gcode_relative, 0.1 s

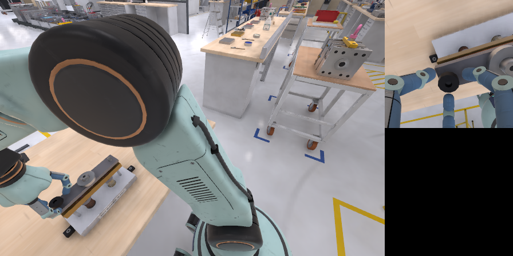R 428 153 1024, 0 1 -100, -82 -57 -1, 45, tips 0 -30 147, 26 15 146, -26 15 147. Base. Head -66 45. Camera 9 135 1467, 29 -65 -70, -92 -40 0

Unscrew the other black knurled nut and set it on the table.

G91 G1 X0.0 Y0.0 Z0.0 A0.0 B0.0 C1.3 S30.7
M100 (thumb) 0.0 6.0 0.0
M100 (index) -6.0 -3.0 0.0
M100 (middle) 1.0 0.0 0.0
